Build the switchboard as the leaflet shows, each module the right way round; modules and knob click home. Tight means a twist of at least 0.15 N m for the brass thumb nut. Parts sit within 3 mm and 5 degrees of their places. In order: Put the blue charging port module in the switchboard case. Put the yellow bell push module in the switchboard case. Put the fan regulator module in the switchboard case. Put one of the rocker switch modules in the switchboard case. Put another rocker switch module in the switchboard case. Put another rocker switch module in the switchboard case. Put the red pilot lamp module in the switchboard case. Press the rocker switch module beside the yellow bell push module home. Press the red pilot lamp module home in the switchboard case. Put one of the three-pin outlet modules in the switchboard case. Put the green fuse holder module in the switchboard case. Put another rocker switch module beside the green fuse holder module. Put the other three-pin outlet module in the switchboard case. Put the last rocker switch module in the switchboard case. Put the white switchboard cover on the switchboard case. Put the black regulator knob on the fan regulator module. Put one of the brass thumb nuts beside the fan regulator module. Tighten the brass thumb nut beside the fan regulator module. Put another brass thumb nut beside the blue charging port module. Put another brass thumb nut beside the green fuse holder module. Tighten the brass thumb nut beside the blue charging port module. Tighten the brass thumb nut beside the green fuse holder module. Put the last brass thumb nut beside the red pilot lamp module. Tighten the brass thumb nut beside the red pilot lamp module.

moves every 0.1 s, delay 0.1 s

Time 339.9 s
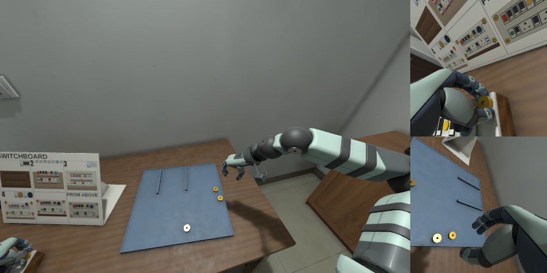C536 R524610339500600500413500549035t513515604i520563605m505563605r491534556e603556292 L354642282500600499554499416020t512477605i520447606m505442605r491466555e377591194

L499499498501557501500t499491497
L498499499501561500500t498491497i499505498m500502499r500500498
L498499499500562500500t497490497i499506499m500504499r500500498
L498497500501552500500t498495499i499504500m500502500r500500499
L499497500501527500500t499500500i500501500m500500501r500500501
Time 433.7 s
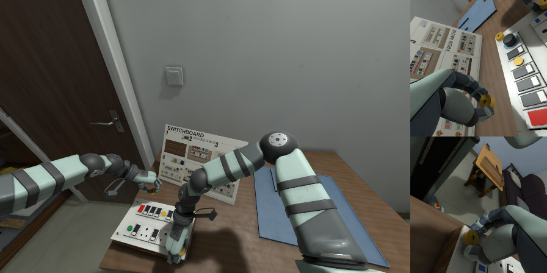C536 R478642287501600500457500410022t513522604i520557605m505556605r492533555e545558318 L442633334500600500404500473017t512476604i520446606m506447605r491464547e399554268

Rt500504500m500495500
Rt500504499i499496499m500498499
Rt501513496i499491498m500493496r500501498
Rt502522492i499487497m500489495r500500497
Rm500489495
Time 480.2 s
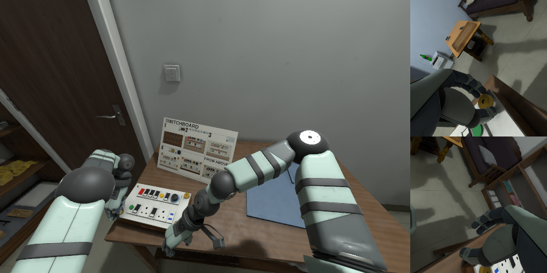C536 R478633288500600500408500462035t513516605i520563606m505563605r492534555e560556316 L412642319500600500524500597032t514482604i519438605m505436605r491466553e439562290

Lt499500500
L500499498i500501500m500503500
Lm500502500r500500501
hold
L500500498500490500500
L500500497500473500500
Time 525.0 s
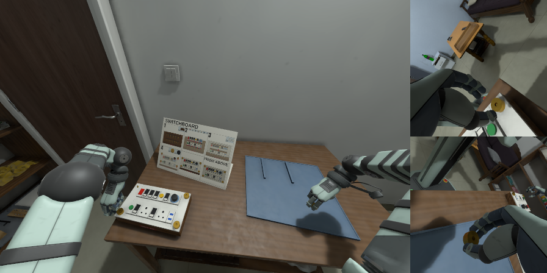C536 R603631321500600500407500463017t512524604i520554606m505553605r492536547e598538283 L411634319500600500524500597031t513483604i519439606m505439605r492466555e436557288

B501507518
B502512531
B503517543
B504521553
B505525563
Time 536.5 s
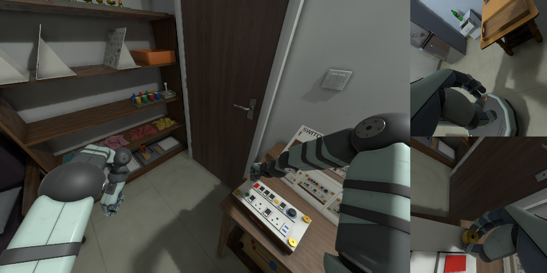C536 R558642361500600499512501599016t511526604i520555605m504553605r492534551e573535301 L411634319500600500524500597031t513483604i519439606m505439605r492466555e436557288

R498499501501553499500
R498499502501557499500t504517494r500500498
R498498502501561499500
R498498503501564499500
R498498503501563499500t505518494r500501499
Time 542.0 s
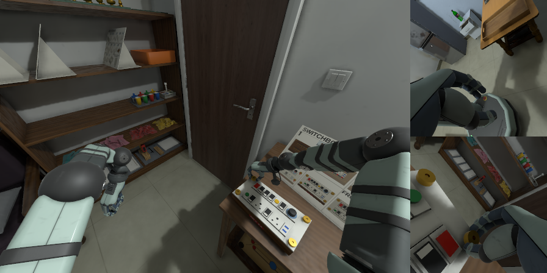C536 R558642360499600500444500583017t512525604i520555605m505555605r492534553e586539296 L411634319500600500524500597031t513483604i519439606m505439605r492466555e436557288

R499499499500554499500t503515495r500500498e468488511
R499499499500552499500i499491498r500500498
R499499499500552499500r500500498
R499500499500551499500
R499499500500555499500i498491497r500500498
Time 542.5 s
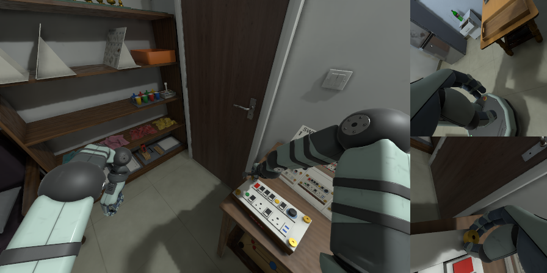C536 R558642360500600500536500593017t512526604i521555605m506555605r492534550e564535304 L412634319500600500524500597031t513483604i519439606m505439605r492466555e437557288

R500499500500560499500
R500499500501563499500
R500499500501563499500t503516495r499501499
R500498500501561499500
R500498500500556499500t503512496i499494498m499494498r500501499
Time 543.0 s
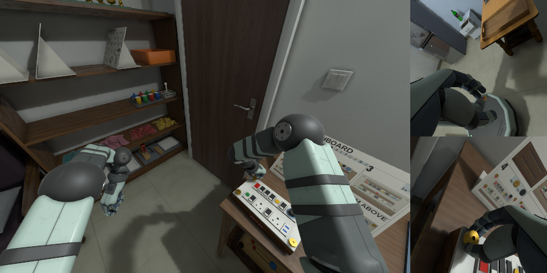C536 R558642360500600500599500512017t512525604i520554605m506555605r492535548e543548314 L412634319500600500524500597031t513483604i519439606m505439605r492466555e437557288

R499499500500535500500t501504499i500498499m500498499r501500500
R499499499501513500500t500499500i500501500m501500500r501499501
Rm501500500
Rt500498500m500500499
Ri500501500
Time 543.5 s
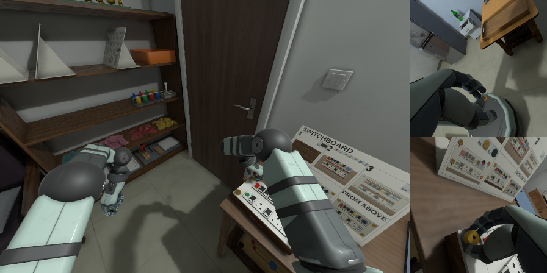C536 R557642360501600501595499470020t511524604i520557605m506557606r492534548e539555316 L412634319500600500524500597031t513483604i519439606m505439605r492466555e437557288

Rt500497500i500503500m500502500
Rt501495500i500505500m500505500r500500502
Rm500505500r500500504
Rr500499505
Ri499500500m500501500r499500505
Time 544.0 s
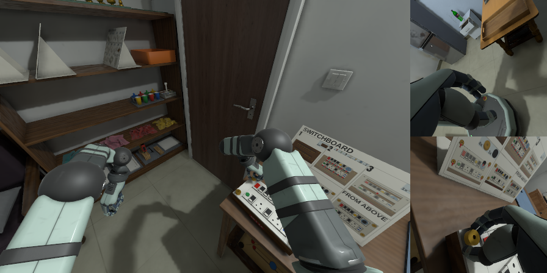C536 R557642360501600500596499471030t512519604i520561605m506562605r492534551e539555316 L412634319500600500524500597031t513483604i519439606m505439605r492466555e437557288

Rm500499500
Rt500499500
Rr500500501
hold
R501499499500496500500
R502499498499475501500
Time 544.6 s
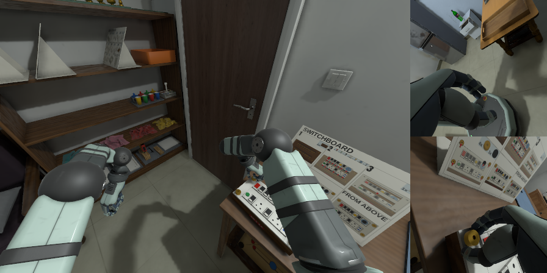C536 R558642360501600500596499471031t512518604i519561605m506561605r491534555e539555316 L412634318500600500524500597031t513483604i519439606m505439605r492466555e437557288

R502499498499453501500
R500498497500441501500
R500499497500438501500
R500500497500438501500
R500500498500439501500
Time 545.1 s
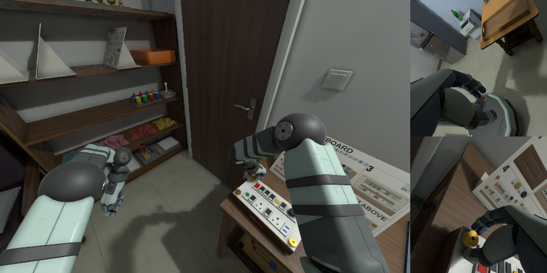C536 R558642360500600499582501557031t512518604i519561605m506561605r492534555e554538308 L412634319500600500524500597031t513483604i519439606m505439605r492466555e437557288

R500497499500443501500
R500494499501446501500
R500494499501448501500
R500496499501448501500
R500498500501446500500
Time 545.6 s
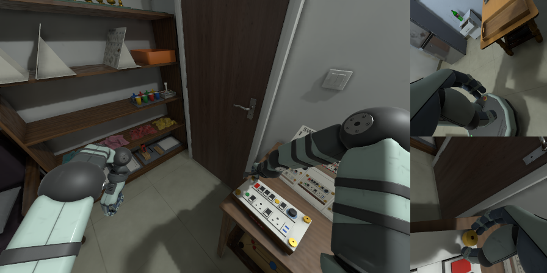C536 R558640360500600499496501600031t512518604i519561605m506561605r492534555e580535297 L412634319500600500524500597031t513483604i519439606m505439605r492466555e437557288

R500499500500443500500
R500499500500439500500
R500502499501438501500
R500504499501437501500t501502500i500498500m500498500
R500502498500437501500t501504500i500496500m500495500
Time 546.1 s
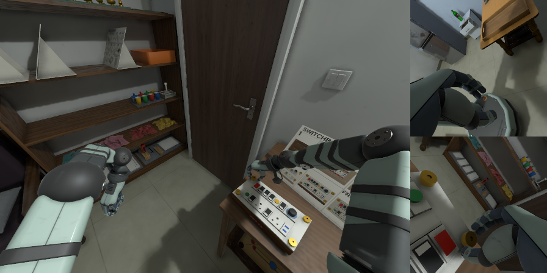C536 R558641360500600500411500546031t512518604i519561605m506561605r492534555e586546302 L412634319500600500524500597031t513483604i519439606m505439605r492466555e436557288

R500500498500444500500i500496500
R500499498500468500500t500504500i500495500m500495500
Rt500503500i500495500m499500500
Rt500503500i501500500m500501500
R500499497500508500500t500503501i500501500
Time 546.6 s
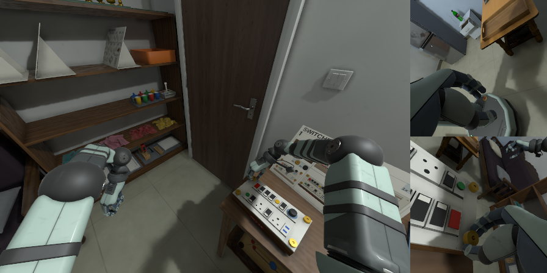C536 R559642360500600500401500485021t513523604i520556606m505557605r492534555e582554308 L412634318500600500524500597031t513483604i519439606m505439605r492466555e437557288

R499499498500530500500
R498499499500551500500t500504500
R498498498500562499500t500502500i500499500m500499500
R499499498500563499500t501509498i500495499m500496499r500500499e508475478
R498499498500562499500t502515495i499492498m499493497r500500497
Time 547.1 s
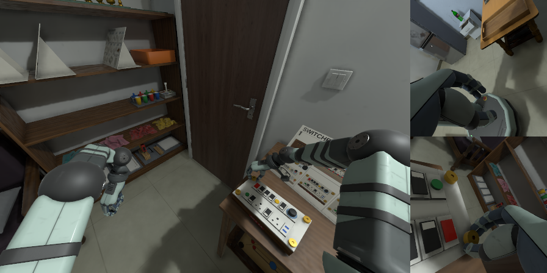C536 R558642360500600500416500555020t512524605i520557606m506558605r492534555e586542298 L411634319500600500524500597031t513483604i519439606m505439605r492466555e436557288

R498499499500561499500t502517494i499491498m499491497
R499499500500556499500i499492498
R500499500500553499500i499491498m500490497r500500498
R500499500501551499500t502514495i499492498m500491497r500500498
R501499500501551499500t501511497i499494499m500493498r500500498
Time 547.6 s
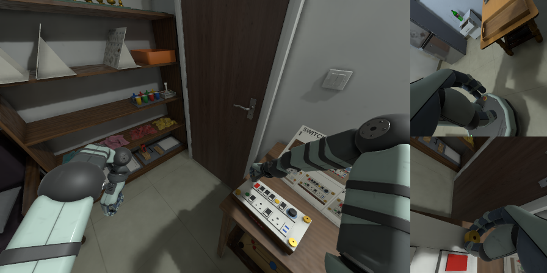C536 R558642360500600499503501600016t512527604i520555605m505557605r492534552e573534301 L412634319500600500524500597031t513483604i519439606m505439605r492466555e437557288

R501499500500553499500r500500498
R501499500500557499500r500500498
R501499499500561499500i499495498r500501498
R502499499501562499500
R502499499501562499500
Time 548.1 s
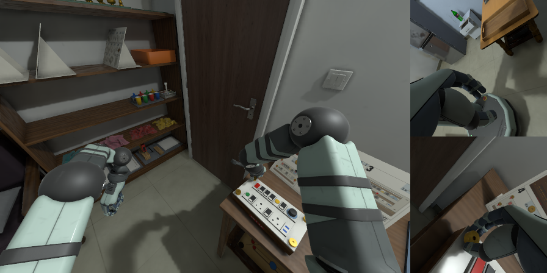C536 R558642360500600499586501551017t512526605i520554605m505557605r492534549e548541310 L412634319500600500524500597031t513483604i519439606m505439605r492466555e437557288

R501498499501561499500t501513496r500501499
R501498499500553499500t500509497i499497499m500496498
R500499498500531500500t500502500i500499500m500499500r500499500
R500498498500511500500t500499500i500501500m500501500r500499501
hold
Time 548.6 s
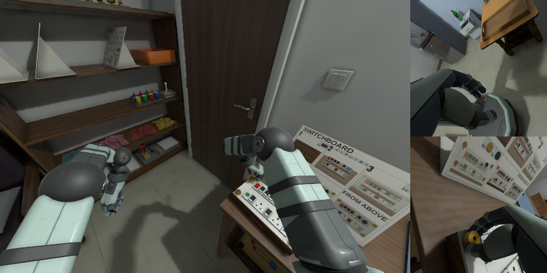C536 R558642360500600500596500471018t512525605i520555605m505557605r492535548e539554315 L412634318500600500524500597031t513483604i519439606m505439605r492466555e437557287

R500499498t501499500i500501500m500501500
Ri500501500
Rt500497500i500504500m500504500
Rt500493500i500507500m500505500r500500502
Rt500494500r500499504
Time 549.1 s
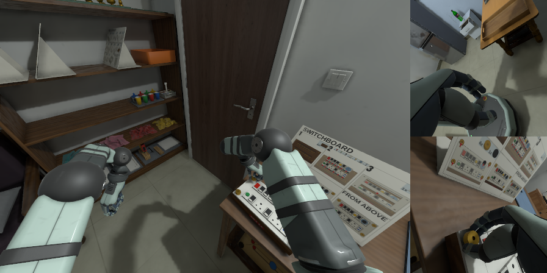C536 R558642360500600500596500470024t512522605i520558605m505560606r492534549e539555316 L412634318500600500524500597031t513483604i519439606m505439605r492466555e437557288

Ri500502500m500501500r500499505
Rr500500504
Rm500498500r500500503
hold
hold
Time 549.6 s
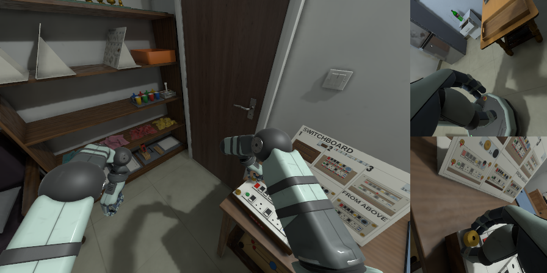C536 R558642360500600500596500471031t512517605i520561605m505561606r492534555e539555316 L412634318500600500524500597031t513483604i519439606m505439605r492466555e437557288

R500499498500475500500
R500500498501450500500
R500499497501439501500
R500499496500438501500e532469484
R500499497500438501500
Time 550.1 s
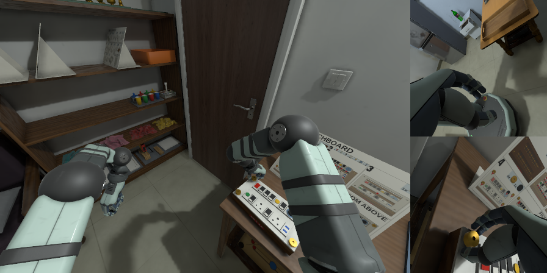C536 R558642360500600500588500548031t512517605i520561605m505561606r492534555e549540310 L412634319500600500524500597031t513483604i519439606m505439605r492466555e437557288

R500500499500439501500
R501497499500444501500
R501494499501448501500
R500494499501450501500
R500497499500449501500
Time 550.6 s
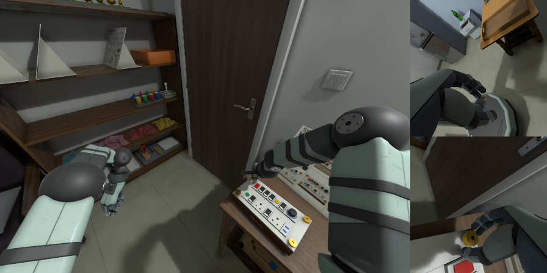C536 R558641360499600499507501600031t512517605i520561605m505561606r492534555e575534299 L412634319500600500524500597031t513483604i519439606m505439605r492466555e437557288

R500498500500447500500
R500499500501443500500
R500499499501439501500
R500502499501437501500
R501504499501437500500t500503500i500498500m500497500
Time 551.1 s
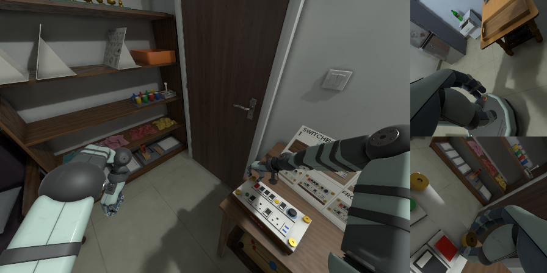C536 R558641360500600499418500558031t513517605i520561605m505561606r492534555e587543299 L412634319500600500524500597031t513483604i519439606m505439605r492466555e436557288

R500503499500437500500t500506500i500495500m500494500
R500500498500443500500
R500499497500465500500t500506500i500495500m500494500
R500498497500487500500t500505500i500495500m500499500
Rt500501499i500495500
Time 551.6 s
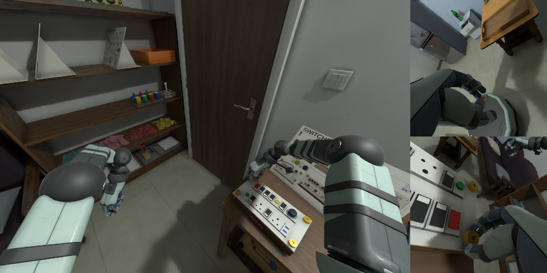C536 R558642360500600500401500485020t513523605i521556605m505555606r492534555e582554308 L412634318500600500524500597031t513483604i519439606m505439605r492466555e437557288

R500499497499506500500t500506498i499498499m500496498
R499499498499528500500t501512496i499496498m500492497r500501498
R499499498500550500500t502518494i498493497m499489496r500500497e515475478
R498499498500561499500t503516496i499494499m499491497
R498499498500562499500t503513496i499495499m500492497r500500498
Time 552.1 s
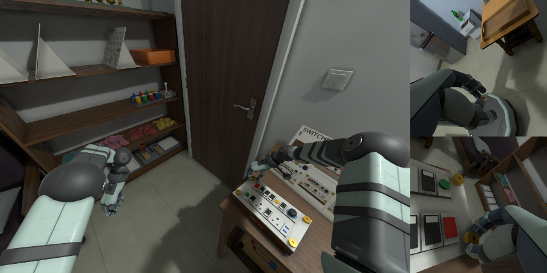C536 R558642360500600499410500543017t512525604i520554605m505555605r492534553e586546301 L412634318500600500524500597031t513483604i519439606m505439605r492466555e437557288

R498499499500562499500t503515496m500492497r500500498
R499500499500561499500t503516495i499494498m500491496r500500498e492483493
R499499498500557499500t503517494i499493498r500500498
R499499498500553499500m500490496r500500498
R499500499500551499500r500501498
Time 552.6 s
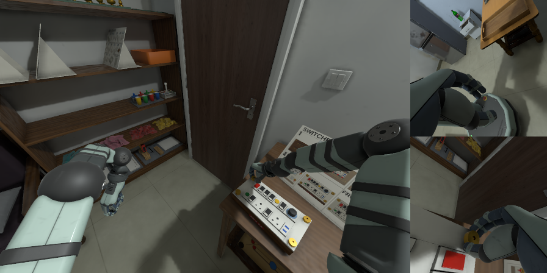C536 R558642360500600499493501600017t513525604i520555605m505555605r492534550e580536298 L412634319500600500524500597031t513483604i519439606m505439605r492466555e436557288

R499500499500551499500
R499499499500552499500t501515496r500501498
R500499499500556499500m499491497
R500499500500560499500t501516495m499490496r500501499
R500499500501563499500m499491497r500501499
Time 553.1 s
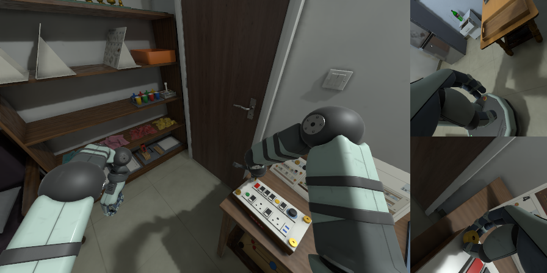C536 R558642360500600499579501562017t513525605i520554605m505554605r492535547e553538308 L412634319500600500524500597031t513483604i519439606m505439605r492466555e437557288

R500499500501562499500t502516495i499493498
R500499499501561499500t502517495
R500499499500554500500t502512497i499495499m500493498
R499499499500533500500t500504499i500499499m500498499
R499499499500512500500t500499500i500501500m500500499
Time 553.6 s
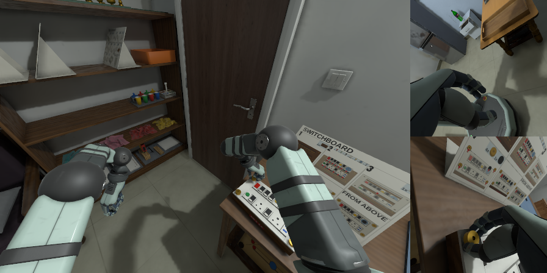C536 R558642360500600500596500472018t512525605i520555605m505556606r492536547e540554316 L412634318500600500524500597031t513483604i519439606m505439605r492466555e437557288

Rm500500499
R500499498t500498500m500500499
Ri500501500
Rt500496500i500503500m500503500
Rt500494500i499506500m500505500r500499503
Rt501495500m500505500r500498505
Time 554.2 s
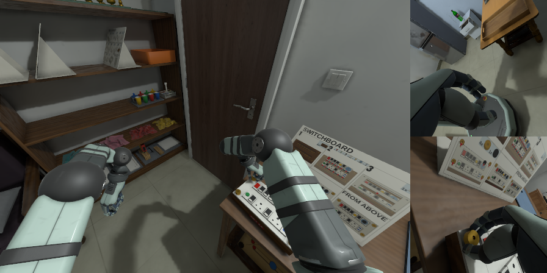C536 R558642360500600500596500471024t512521605i521558605m505558605r492536547e539555316 L412634318500600500524500597031t513483604i519439606m505439605r492466555e437557288

Ri499502500m500502500r500498506
Rr500499505
Rr500500504
hold
hold
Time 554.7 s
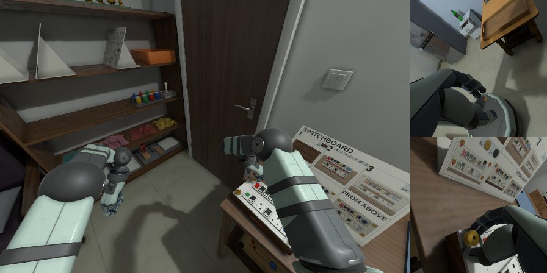C536 R558642360500600500596500471031t513517605i520561605m505561605r492534554e539555316 L412634318500600500524500597031t513483604i519439606m505439605r492466555e437557288

R501499498500476500500r500500501
R501499498500451501500
R500498497501439501500
R501499497501438501500
R500500498500438501500
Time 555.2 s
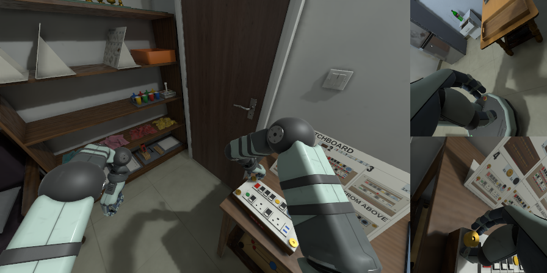C536 R558642360500600500593500537031t513517605i520561605m505561605r492534555e550540310 L412634319500600500524500597031t513483604i519439606m505439605r492466555e437557288

R500500499500439501500
R500497499500443501500
R500494498501447501500
R500494499501448501500
R500497499501447500500
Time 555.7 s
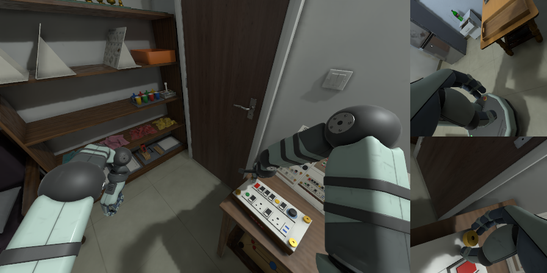C536 R558641360499600499516501599031t513517605i520561605m505561605r492534556e576534299 L412634319500600500524500597031t513483604i519439606m505439605r492466555e437557288

R500498500501446500500
R500499500500442500500
R500499500500438501500
R500502499501437501500
R500504499501438500500t500502500i500497500m500497500
